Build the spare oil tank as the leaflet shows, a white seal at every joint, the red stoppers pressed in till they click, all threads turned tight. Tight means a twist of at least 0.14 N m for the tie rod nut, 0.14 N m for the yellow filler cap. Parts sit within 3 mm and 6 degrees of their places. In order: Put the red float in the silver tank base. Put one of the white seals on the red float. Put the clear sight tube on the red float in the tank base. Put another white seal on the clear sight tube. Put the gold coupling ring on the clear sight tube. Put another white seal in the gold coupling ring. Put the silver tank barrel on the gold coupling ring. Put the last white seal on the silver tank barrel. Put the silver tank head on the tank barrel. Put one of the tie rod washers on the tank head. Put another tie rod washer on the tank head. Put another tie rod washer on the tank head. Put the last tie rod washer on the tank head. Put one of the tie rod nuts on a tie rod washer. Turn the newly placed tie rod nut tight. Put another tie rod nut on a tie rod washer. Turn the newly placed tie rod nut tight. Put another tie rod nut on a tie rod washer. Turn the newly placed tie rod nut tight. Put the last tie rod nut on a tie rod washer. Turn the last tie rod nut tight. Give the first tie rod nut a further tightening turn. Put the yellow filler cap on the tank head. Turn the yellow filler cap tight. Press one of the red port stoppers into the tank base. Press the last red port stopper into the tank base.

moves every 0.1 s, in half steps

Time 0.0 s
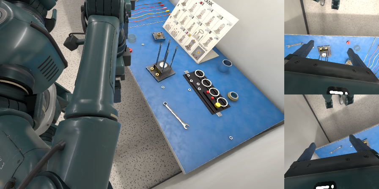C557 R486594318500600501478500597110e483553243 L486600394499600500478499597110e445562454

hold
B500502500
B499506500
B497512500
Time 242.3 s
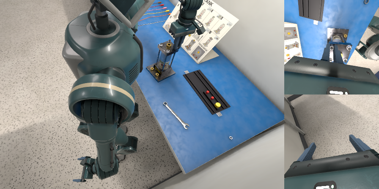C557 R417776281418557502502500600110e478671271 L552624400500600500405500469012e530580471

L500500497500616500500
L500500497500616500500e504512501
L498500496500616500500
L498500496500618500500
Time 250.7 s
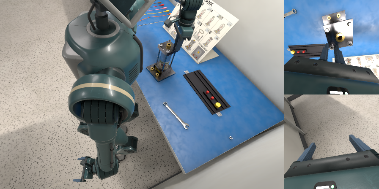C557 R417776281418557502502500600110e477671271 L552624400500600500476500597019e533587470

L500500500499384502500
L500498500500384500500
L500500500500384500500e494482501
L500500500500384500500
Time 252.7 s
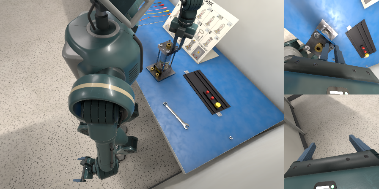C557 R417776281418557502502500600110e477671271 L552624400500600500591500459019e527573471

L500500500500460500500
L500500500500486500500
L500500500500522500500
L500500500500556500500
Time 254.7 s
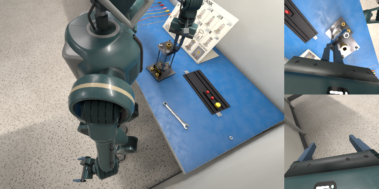C557 R417776281418557502502500600110e477671271 L552624400500600500413500549012e531584471

L500500500501616498500
L500500500501616498500
L500500500500616500500
L501500498500616500500e504508498
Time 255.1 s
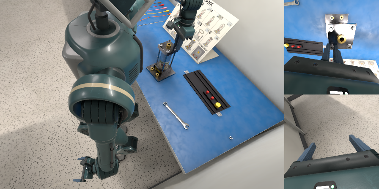C557 R417776281418557502502500600110e477671271 L552624400500600500478500597012e532587470

L501500498501616498500
L501500498501616498500
L501500498500616500500
L501500498500608500500
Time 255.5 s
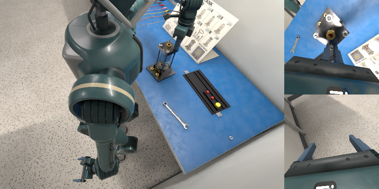C557 R417776281418557502502500600110e478671271 L552624400500600500557500582012e533589470

L501500498500570500500e503506500
L500500497498528499500
hold
hold
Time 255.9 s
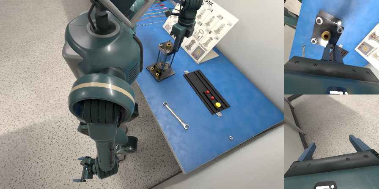C557 R418776281418557502502500600110e477671272 L552624400500600500573500568012e534590470

L500500497500498500510
L501500498500488500507
L500500500500450500500
L500500500498410499500
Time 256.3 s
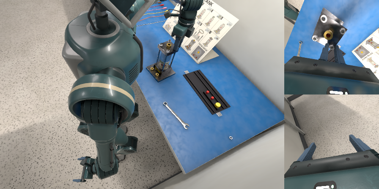C557 R417776281418557502502500600110e477671272 L552624400500600500555500583019e534590469

L500500500500388500500e492484507
L500500500499384502500
L500498500499384502500
L500500500499384502500
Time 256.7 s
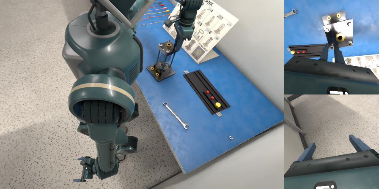C557 R417776281418557502502500600110e477671271 L552624400500600500477500597019e533587470

L500500500500384500500e494482501
L500500500500382500500
L500500500500384500500
L499500502499384502500
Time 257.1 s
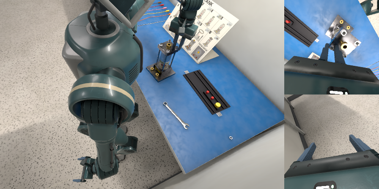C557 R417776281418557502502500600110e477671271 L552624400500600500412500547019e532584470

L500500500499384502500e492486504
L500500500500384500500
L500500500500384500500
L500500500500384500500
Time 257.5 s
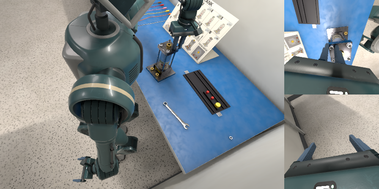C557 R417776281418557502502500600110e478671271 L552624400500600500406500467019e530581471

L500500500498384499500e493486502
L500500500500384500500
L500498500499384502500
L500500500499384502500e492482501
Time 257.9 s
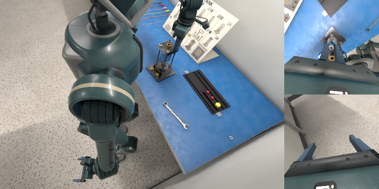C557 R417776281418557502502500600110e477671271 L552624400500600500461500408019e529579471

L502500501500384500500
L500500500500384500500
L500498500500386500500
L500500500499384502500e493484499
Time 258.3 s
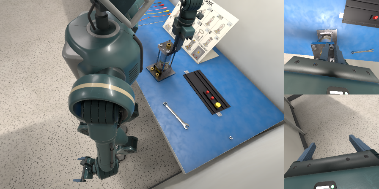C557 R417776281418557502502500600110e477671271 L552624400500600500541500409019e528576471

L500500500499384502500
L500500500500388500500
L500500500500406500500
L500500500500430500490
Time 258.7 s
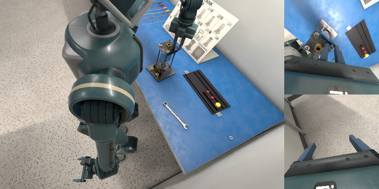C557 R417776281418557502502500600110e477671271 L552624400500600500589500454019e527573471

L500500500500462500500
L500500500500492500500
L500500500500540500500e500500500
L500500500500584500500
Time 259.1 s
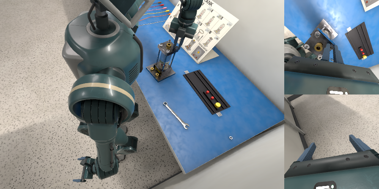C557 R417776281418557502502500600110e477671271 L552624400500600500588500452012e526572471

L500500500500608500496
L500500500500612500500
L500500500501612498500e504510501
L500500500501612498500
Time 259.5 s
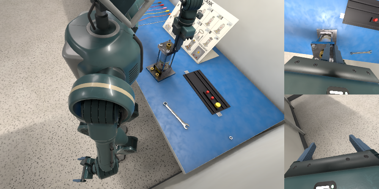C557 R417776281418557502502500600110e477671272 L552624400500600500527500404012e528575471

L500500500501612498500
L500500500500612500500
L500500500500612500500e504512501
L500500500501614498500
